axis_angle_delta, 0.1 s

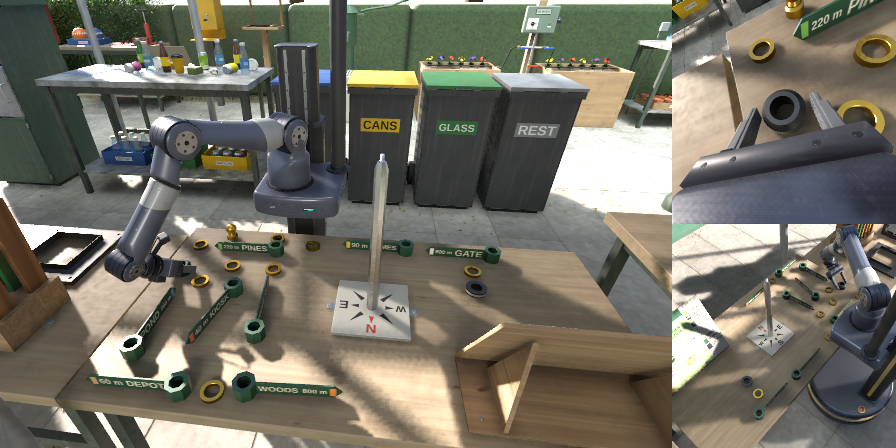R 362 -283 19, -77 10 -63, 13 99 0, 72. Base. Camera 1164 308 729, -84 -11 -54, -13 99 0

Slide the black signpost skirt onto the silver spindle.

position: 0.0 0.0 0.0; rotation: -0.81 -0.58 0.00 0.4; gripper: 4.5
base: 0.0 0.0 0.0
